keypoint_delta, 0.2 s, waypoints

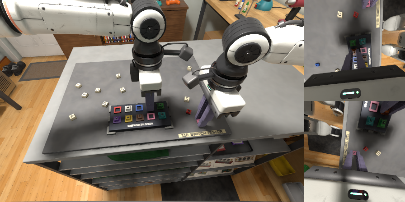R 155 381 222, 0 100 0, -14 0 99, 15. L -8 366 271, 0 100 0, 11 0 -99, 14. Base. Head 0 52. Camera 412, 0 79 62, 100 0 0

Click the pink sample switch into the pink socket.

R500499500499500504501500495 L499498500500500489497500511 B500500500 E497499
